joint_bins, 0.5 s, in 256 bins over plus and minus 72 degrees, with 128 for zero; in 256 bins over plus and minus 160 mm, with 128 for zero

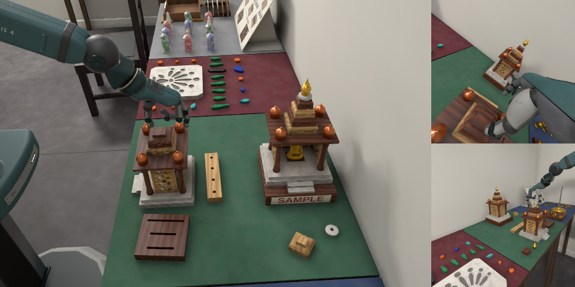R joints -4 4 114 26 8, 564 60 232, -1 9 -100, 100 -4 -2, 49, tips 15 3 124, 15 91 125, 6 43 74. Torso joints 574. Base. Camera 685 -630 766, -1 75 -66, 100 -2 -4

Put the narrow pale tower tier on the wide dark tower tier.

138 154 100 128 137 129 128 128 128 128 127 128 128 128 128 128 128 128 128
